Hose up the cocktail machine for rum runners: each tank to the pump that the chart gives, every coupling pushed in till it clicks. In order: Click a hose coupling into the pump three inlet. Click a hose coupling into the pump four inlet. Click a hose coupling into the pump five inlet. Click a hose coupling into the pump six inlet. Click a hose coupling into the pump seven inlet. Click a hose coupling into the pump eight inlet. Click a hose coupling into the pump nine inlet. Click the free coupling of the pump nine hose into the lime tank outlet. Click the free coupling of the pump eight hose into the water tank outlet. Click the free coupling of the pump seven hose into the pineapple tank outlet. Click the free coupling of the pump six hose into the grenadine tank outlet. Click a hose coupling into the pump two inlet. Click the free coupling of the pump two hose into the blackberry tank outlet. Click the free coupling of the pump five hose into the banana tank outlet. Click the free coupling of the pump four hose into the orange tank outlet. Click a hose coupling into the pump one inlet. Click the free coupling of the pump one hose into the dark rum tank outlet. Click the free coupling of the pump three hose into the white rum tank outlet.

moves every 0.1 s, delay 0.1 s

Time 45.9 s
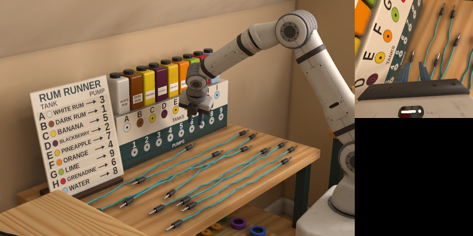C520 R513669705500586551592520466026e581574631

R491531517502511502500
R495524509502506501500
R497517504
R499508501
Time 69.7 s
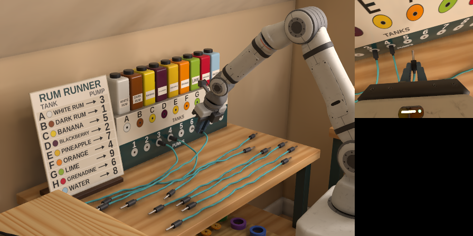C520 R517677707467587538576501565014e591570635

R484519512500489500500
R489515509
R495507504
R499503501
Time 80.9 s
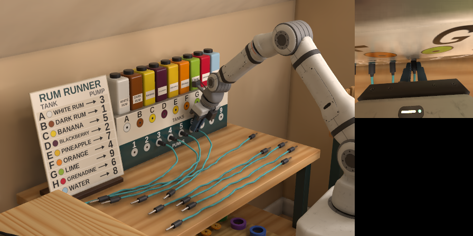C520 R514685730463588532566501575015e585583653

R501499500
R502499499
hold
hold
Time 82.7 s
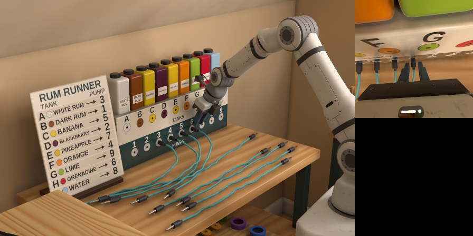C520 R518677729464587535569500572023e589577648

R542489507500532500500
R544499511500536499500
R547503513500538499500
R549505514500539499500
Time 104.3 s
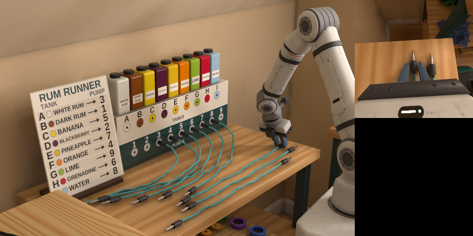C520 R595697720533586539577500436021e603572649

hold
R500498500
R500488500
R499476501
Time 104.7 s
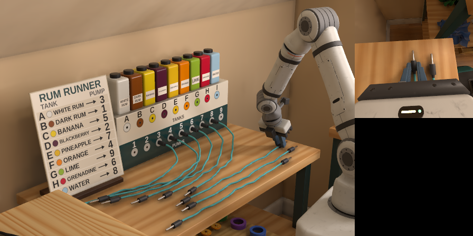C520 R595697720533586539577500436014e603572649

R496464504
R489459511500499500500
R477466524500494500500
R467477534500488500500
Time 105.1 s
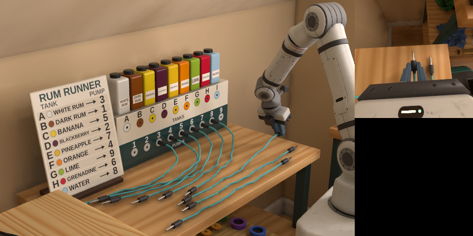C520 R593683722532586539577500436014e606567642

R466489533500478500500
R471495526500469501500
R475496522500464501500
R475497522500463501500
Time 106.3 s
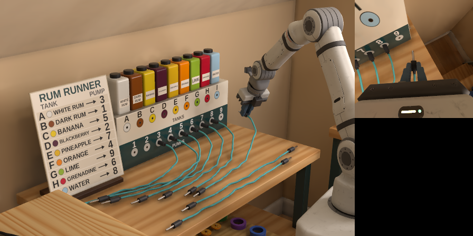C520 R562676748476587543588500548014e607573653

R479513515500478501500
R480519515500484500500
R485518512501492500500
R491513508
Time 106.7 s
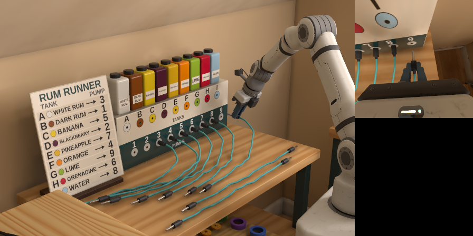C520 R554681755464587533568501573014e605581662

R496506503
R499502501
hold
hold
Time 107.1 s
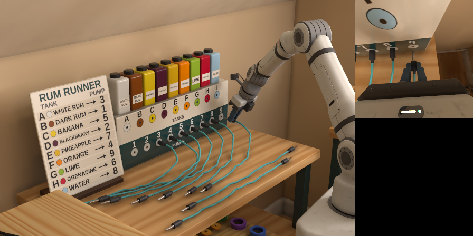C520 R551685757463586534567500574014e603584665

hold
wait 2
R499499502499499500500
R497499505
R494500507
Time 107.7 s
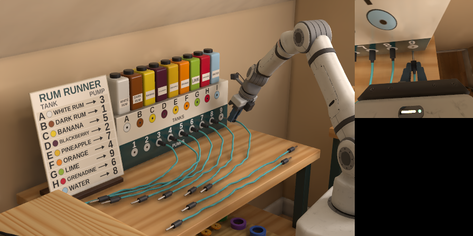C520 R551684757463587533567500575014e603584665

R492500507
R491500508
R491500508
R490500509
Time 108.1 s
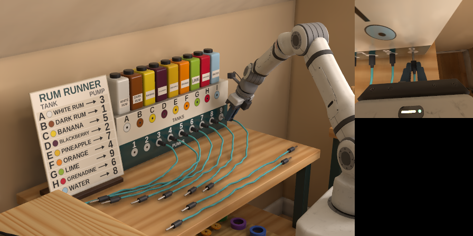C520 R548685760462587532566501575014e601587667

R488500510501500500500
R488500511
R488499511
R489500509
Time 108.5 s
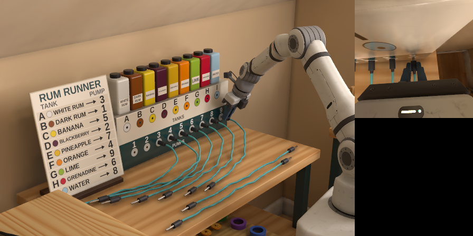C520 R545685763464588531566501575014e599590670

R495499504
R498499501
R501499499
R502499498
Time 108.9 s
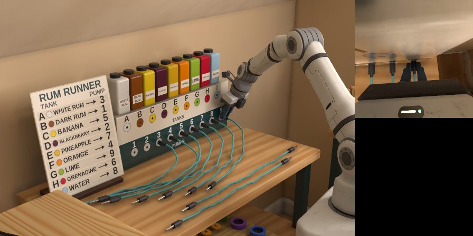C520 R544685764463587532566500575014e599591670

hold
hold
R500499500500500500500
hold
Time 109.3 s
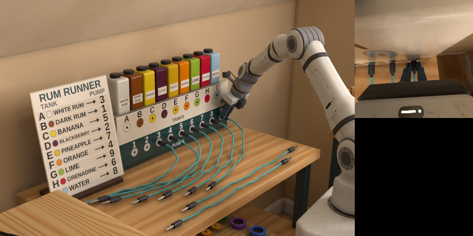C520 R544685764462587533566500575014e599590670

hold
hold
R501499499500500500510
R501499499500500500509
hold
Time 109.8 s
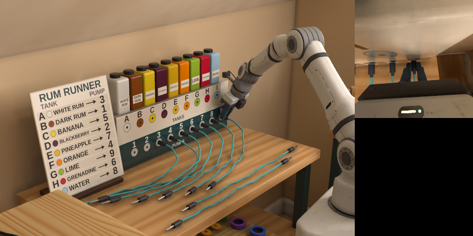C520 R544685764463587533566500575018e599590670

hold
R500500500
R502491498
R505480494500499500500
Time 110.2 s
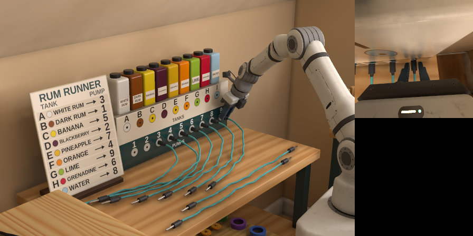C520 R544684764463587533566500575023e599590670

R506469484500496500500
R505466473500491500500
R499473457500484500500
R493486442499477500500
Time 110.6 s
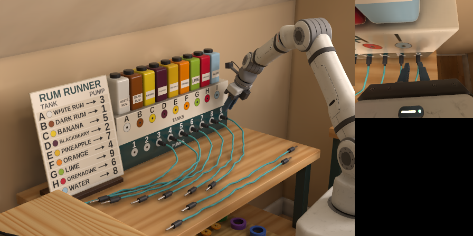C520 R546672755460587530559500581023e602582663

R488496434499473500500
R487501432499472500500
R486503431499472500500
R486503431499472500500
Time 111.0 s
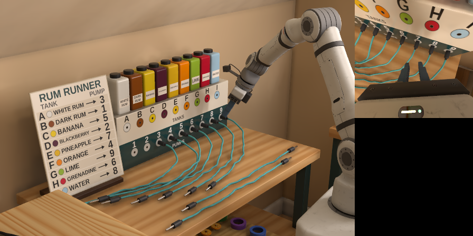C520 R542670728452587512525500597023e605573651

R486503431499472500500
R487503432499472500500
R487503431499472501500
R487503431499472501500
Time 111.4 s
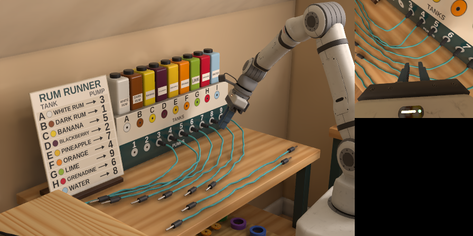C520 R536672699451587493486500599023e605567641

R488503431499472500500
R488503432499472500500
R489503432499472500500
R489503432499472500500
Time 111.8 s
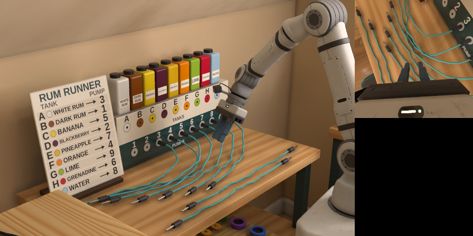C520 R531673671457587474448500586023e603564632

R489505434499473500500
R490508439500474500500
R493515451500480500500
R495522465499487500500
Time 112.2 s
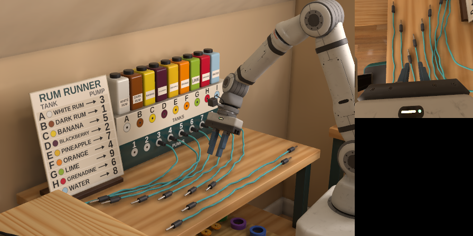C520 R527676644470587460420500560023e600563625

R497523481499493500500
R499519493499496500500
R500510499
hold
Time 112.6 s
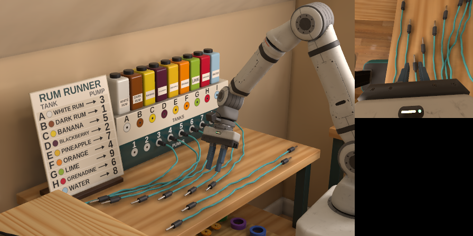C520 R526684637474586457415501552023e593566626

R500500500
hold
hold
R500508500501500500500
R500516500
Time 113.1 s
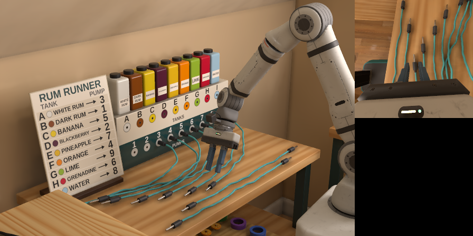C520 R526685637474586457415501552023e593566626

R499522501
R500523501500499501500
R501520500
R500514500501500500500
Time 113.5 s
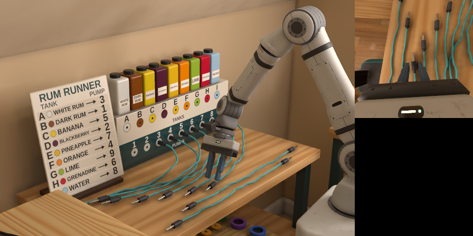C520 R526693637474587457414500552023e588569630

R500507500
R500502500
hold
hold
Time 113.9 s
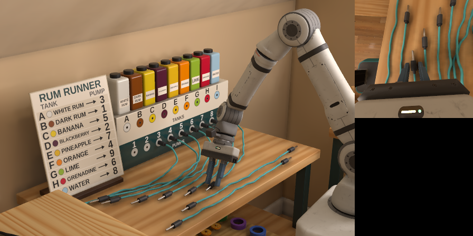C520 R526697637474587458414500552023e586571631

R500500500500500500477
hold
hold
hold
hold
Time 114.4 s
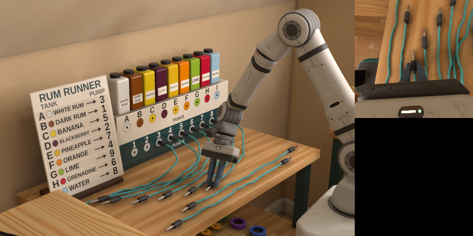C520 R526697637474587458414500552015e586571631

hold
R500493500
R500482500500501500500
R500468501500506500500
R499457504500512500500
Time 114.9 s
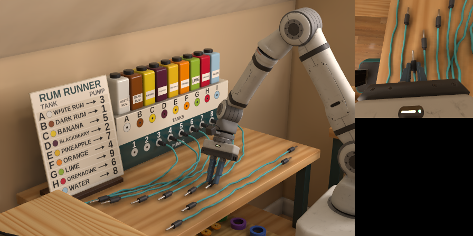C520 R526694638474587458415500552015e588569630

R499453516500520500500
R501455534500528500500
R503463551499533500500
R504474561500535500500
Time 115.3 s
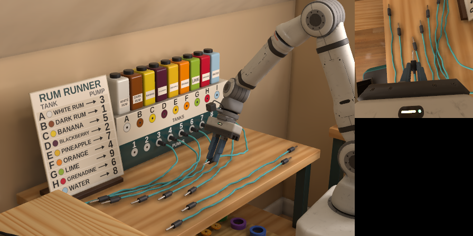C520 R526675645463587467432500574015e601562622

R504481566500535500500
R505483568501535500500
R507484569501535500500
R507484569501535499500
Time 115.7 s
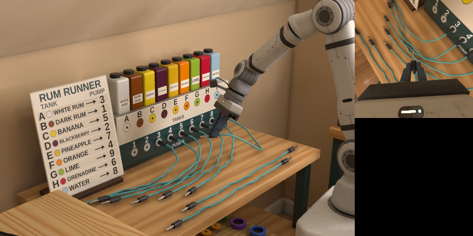C520 R528665671451586488477500597015e608560624

R507484569500536499500
R508483569501536500500
R507485568501535500500
R504489565501533500500
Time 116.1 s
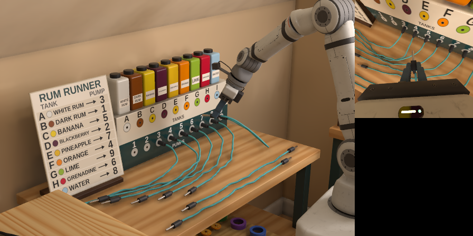C520 R531658700452587513528501596015e608562629

R497498557501528500500
R490507545501520500500
R486512531501511499500
R487513518501505499500
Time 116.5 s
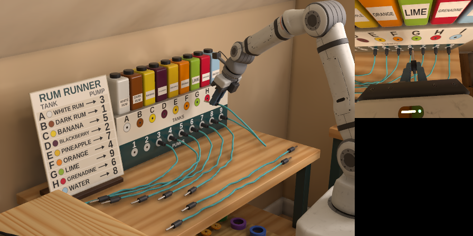C520 R531656724461587531563501577015e603567638

R491509508
hold
hold
R500500500
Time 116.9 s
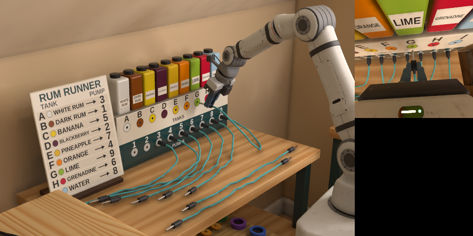C520 R527660729463587533567500574015e599570642

hold
hold
hold
R498499502
R495498504500501501500
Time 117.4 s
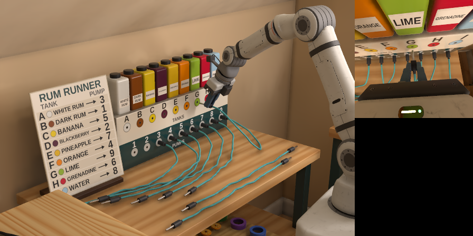C520 R527660729463587533567500575015e598570642

R493499506
R493499506
R492500507
R491500508
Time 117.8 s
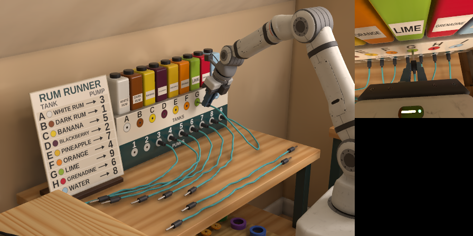C520 R524660731462586533567501574015e597571644

R490500510
R488499511
R488500511
R488499512
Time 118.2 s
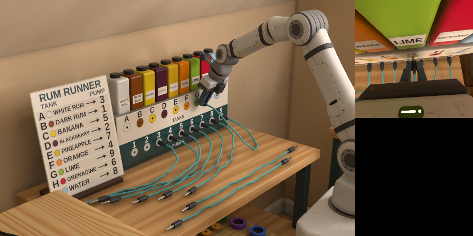C520 R521660734463587532567501574015e594574647

R490500509
R495499505502500501500
R498499502
R501499500
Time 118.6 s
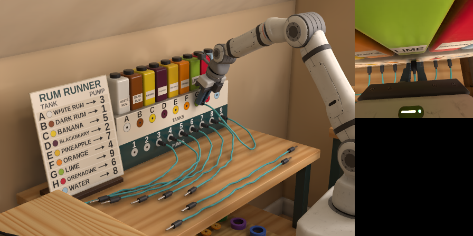C520 R519660736464587532567501574015e593576648

R501499499
hold
R501499499
hold
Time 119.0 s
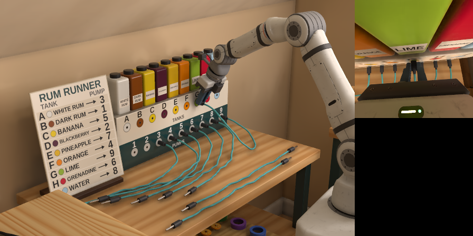C520 R519660736463586534567500574015e593575647

R501499499500500500510
R501499499500500500508
hold
hold
R501499500
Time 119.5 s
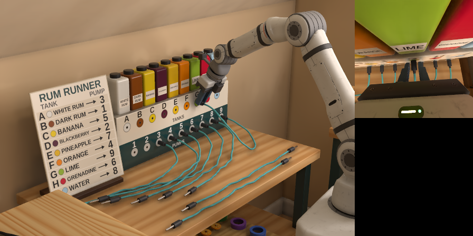C520 R519660735463586534567500574023e594575647

R503489498
R505478493500499500500
R506470482500495500500
R505472469500489500500
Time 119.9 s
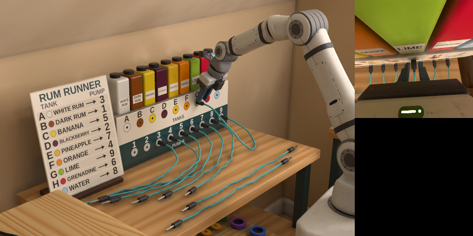C520 R520655734462586534567500574023e595573645

R500486453500481500500
R494503440500474500500
R491514435499470500500
R490518435499469500500
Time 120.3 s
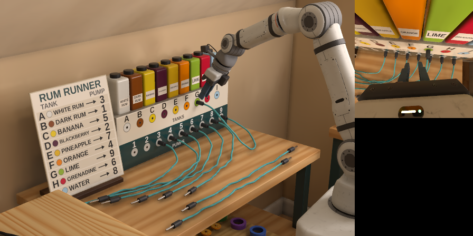C520 R521649716455586524546500589023e601566635

R490519435499469500500
R490519434500470500500
R490520434499470500500
R491520434499469500500
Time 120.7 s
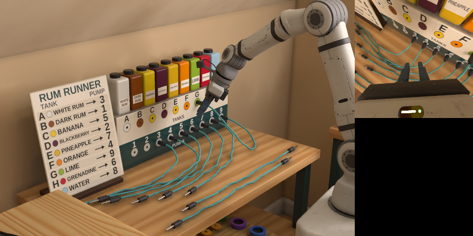C520 R517657688450586502504499600023e603563628

R491520434499469500500
R492519434500469500500
R492519434499469500500
R493520436499469500500
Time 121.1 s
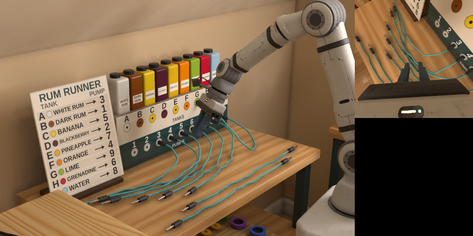C520 R513665661454587481460499592023e600563624

R494522440499471500500
R494524445500473500500
R496528459500480500500
R498529474499487500500
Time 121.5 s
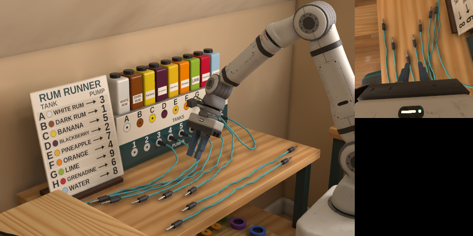C520 R510674636466587464426499568023e592565621

R499525487499493500500
R500518495
R500509499
hold
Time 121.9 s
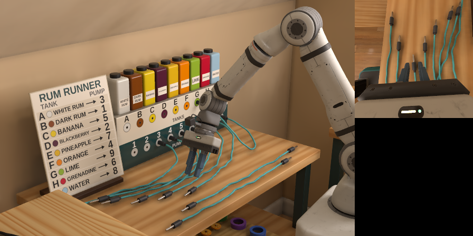C520 R510685628471587459418500558023e585569623

hold
hold
hold
R500507500
R500515500500499500500
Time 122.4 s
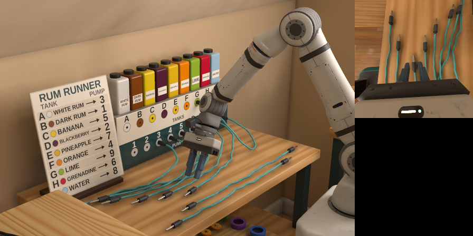C520 R510685628471586459418500558023e585569623

R500521500
R501522500500499499500
R501519500
R500514500
